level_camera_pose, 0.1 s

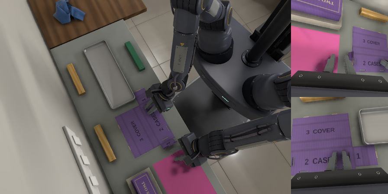R 14 1004 326, -46 86 -23, -46 -1 89, 14. L 115 969 133, -54 84 -5, -45 -23 86, 25. Base. Camera 1021, 0 93 36, 100 0 0
R503751331454586477454499589014 L529742283446584495455477586025 B500500500

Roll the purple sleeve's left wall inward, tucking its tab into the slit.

R504753331455586477454500589014 L525743290441580505457463583025
